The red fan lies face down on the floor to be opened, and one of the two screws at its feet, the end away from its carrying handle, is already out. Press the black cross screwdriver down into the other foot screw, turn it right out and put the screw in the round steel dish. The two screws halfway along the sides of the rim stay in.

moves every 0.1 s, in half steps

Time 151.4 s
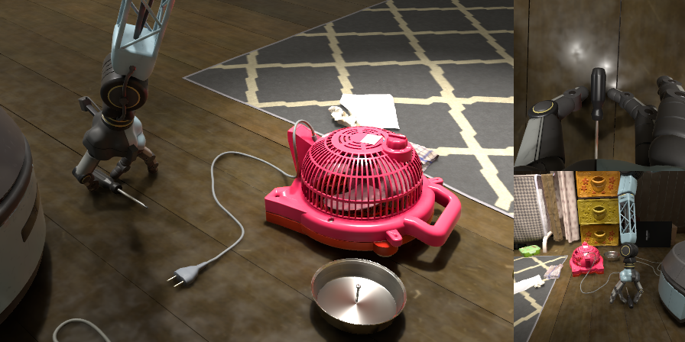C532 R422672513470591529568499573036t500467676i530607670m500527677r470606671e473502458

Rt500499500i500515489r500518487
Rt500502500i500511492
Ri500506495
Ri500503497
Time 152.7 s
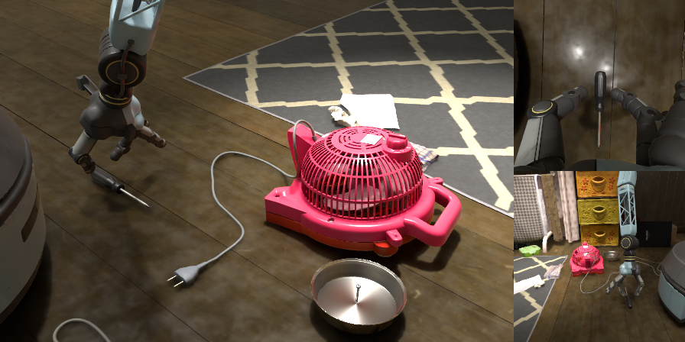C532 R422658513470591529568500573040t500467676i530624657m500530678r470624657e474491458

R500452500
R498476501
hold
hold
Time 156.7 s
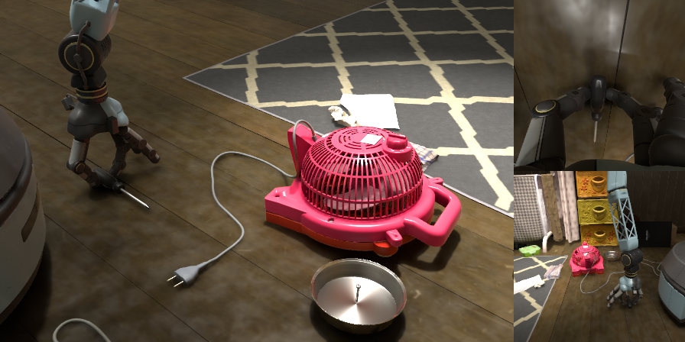C532 R420673517500600500567500574023t500474675i530610667m500520677r470611668e453492509

Ri500492505r500492505
Ri500493504r500494504
Ri500493504r500493504e510506486
Ri500493504r500496502e519510472
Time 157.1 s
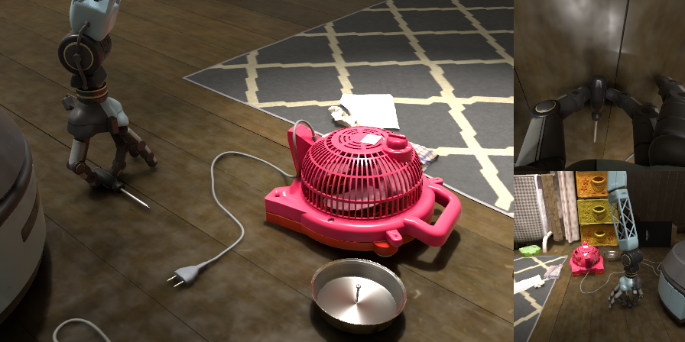C532 R420673517500600500567500574023t500474675i530603672m500520677r470604673e453492509

Re526514459
Ri500494503r500498501e527516455
Re528518451
Re526522451
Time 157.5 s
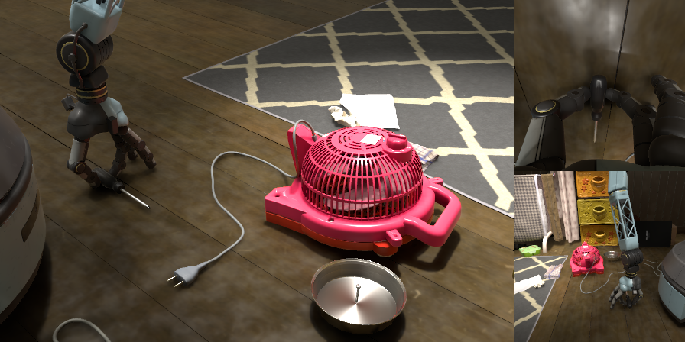C532 R420673517500600500567500574023t500474675i530596676m500520677r470599675e458495501

Re527522447
Re525524446
Re527526441
R500502500e525528440
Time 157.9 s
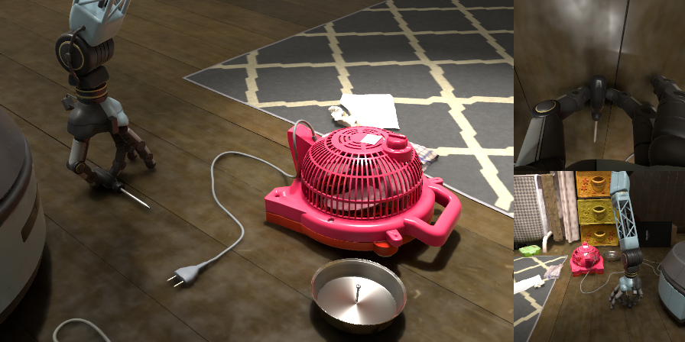C532 R420673517500600500567500574023t500474675i530595676m500520677r470599675e463499490

Re523528440
Re522530435
Re520532435
R500502498e516538436
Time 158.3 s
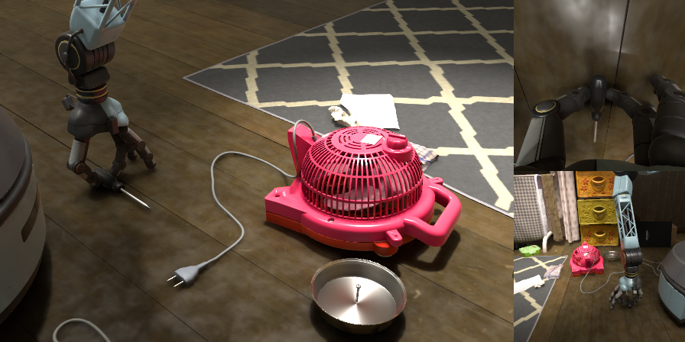C532 R420673517500600500567500574023t500474675i530595676m500520677r470599675e467504478

Re514538433
Re511544431
Re508544432
Re506542434
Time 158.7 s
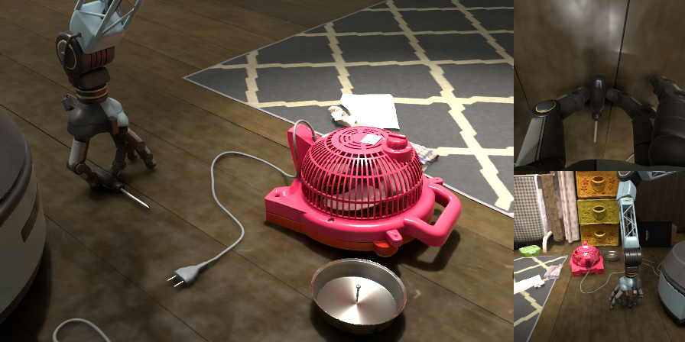C532 R420673517500600500567500574023t500474675i530595676m500520677r470599675e470512465

Re501546435
Re498550432
Re497544436
R500492498502500500500e498528450
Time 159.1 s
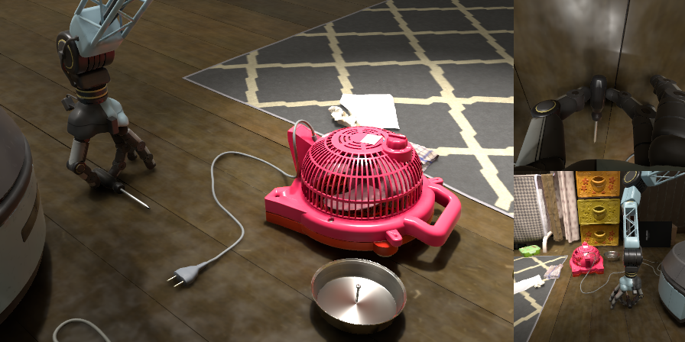C532 R420672517500600500567500574023t500474675i530595676m500520677r470599675e470521452

R501482496503500503500
R505468495510500509500
R508458492517502514500
R511456488524502520500
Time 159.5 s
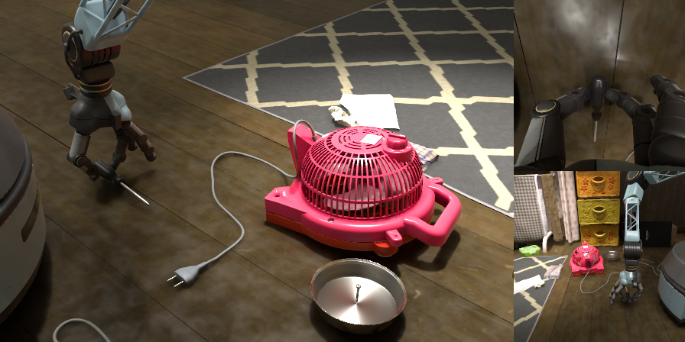C532 R421666516492599508568499574023t500474675i530595676m500520677r470599675e472517442

R512460486527504525500e508464399
R514462485529504526500e506460409
R512464484529504526500e506450432
R512468486525502523500e507448465
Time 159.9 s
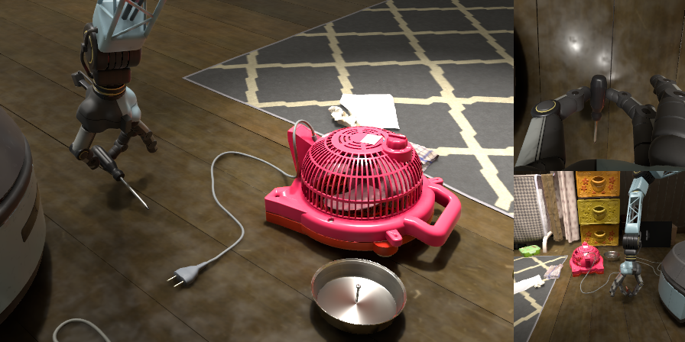C532 R423658514476593528570497572023t500474675i530595676m500520677r470599675e474509424

R509476490520502519500e507452496
R500482490515502516500e514432553
R504484493513502513500e515414609
R499490496510502511500e509418640
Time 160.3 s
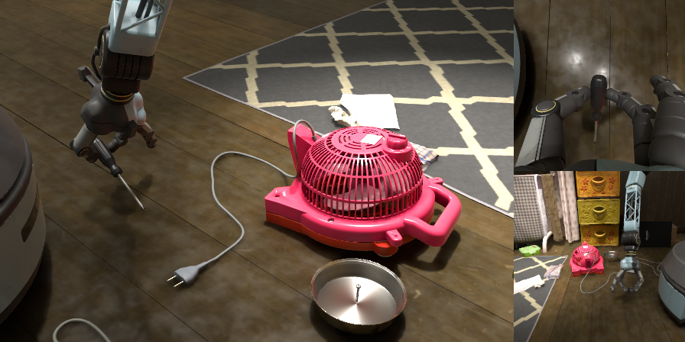C532 R424654512467586538571496571023t500474675i530595676m500520677r470599675e476496432

R493500494506502508500e498438654
R489502493504500507500e489452656
R503494495505500505500
R516484502505500503500
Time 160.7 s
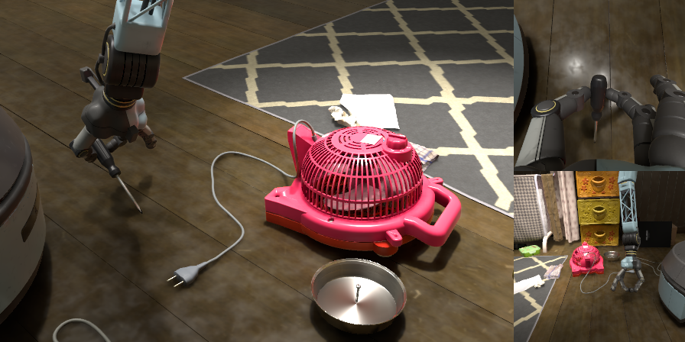C532 R423654511463583541571497570023t500474675i530595676m500520677r470599675e475485458

R520482503506500501500e472462615
R512484503505500503500e467470628
R508488502505500503500
R505492497505502503500
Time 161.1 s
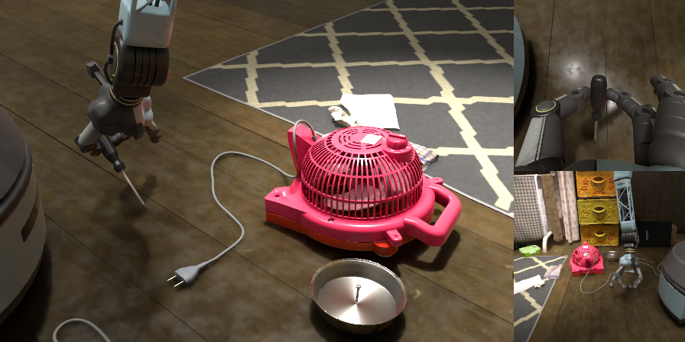C532 R426650511461581545572495569023t500474675i530595676m500520677r470599675e470480475

R503494497505502505500e509506471
R503490497508500508500
R508480494517502514500
R511474488526504521500
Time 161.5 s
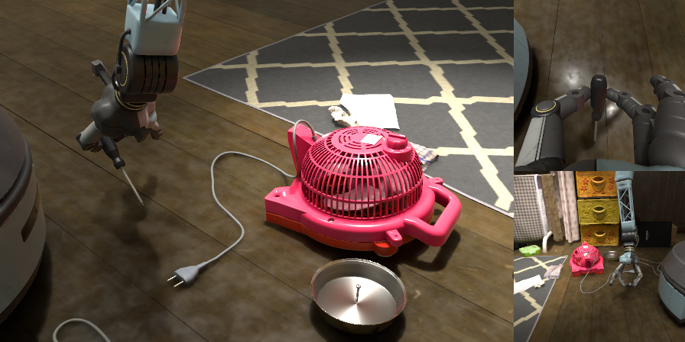C532 R427647511456573553573495568023t500474675i530595676m500520677r470599675e472481469

R512472484529504526500
R512474484529502526500
R512478486529502526500e507550454
R512482484530504528500e507560454
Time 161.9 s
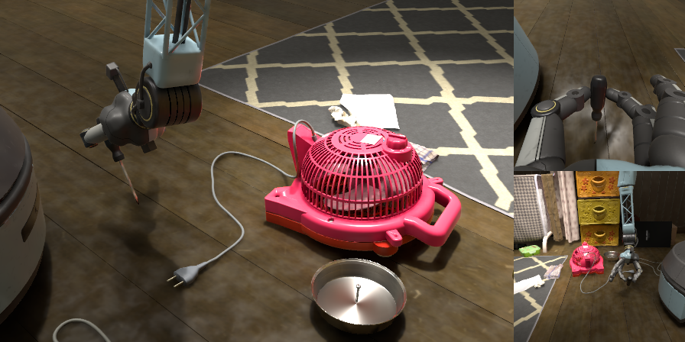C532 R429641508446552566575495566023t500474675i530595676m500520677r470599675e474488459

R512484486530504528500
R512488486529504526500
R513486489529504526500
R511494488531504526500
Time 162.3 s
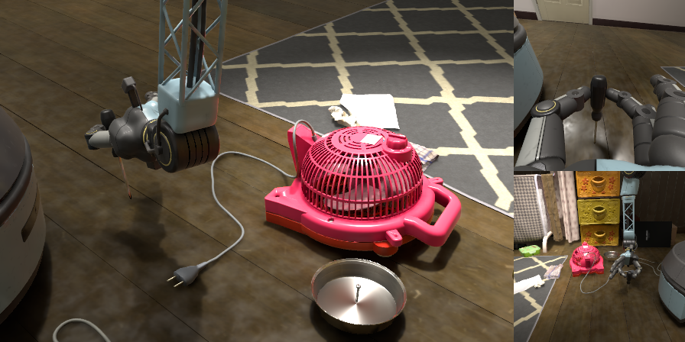C532 R432638505440526576578497563023t500474675i530595676m500520677r470599675e475501449

R509498488531504526500
R509502488529504526500e481594458
R509508490527504525500e476596472
R509514490525504523500
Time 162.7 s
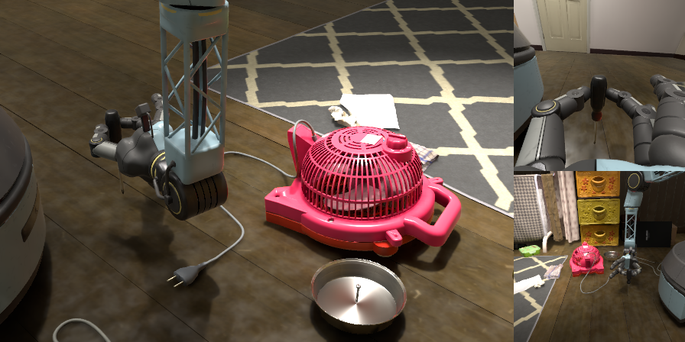C532 R434637503439503579579498561023t500474675i530595676m500520677r470599675e471520441

R508522492522504520500
R509526490517504514500
R512526482510502509500
R516524477500502502500
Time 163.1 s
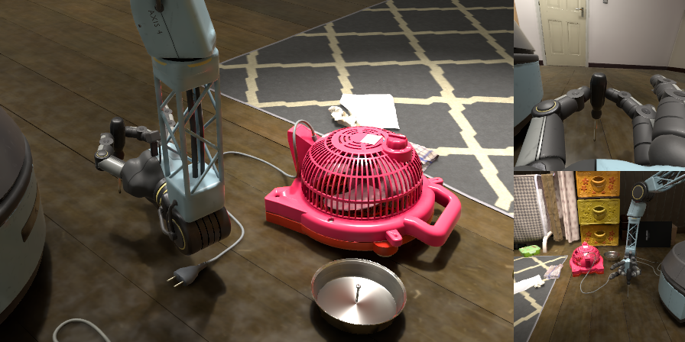C532 R436641500441486580580499559022t500474675i530595676m500519677r470599675e466536436

R516520475489502493500
R518510478481502485500
R517504481474500481500
R512500484470500478500e533412518
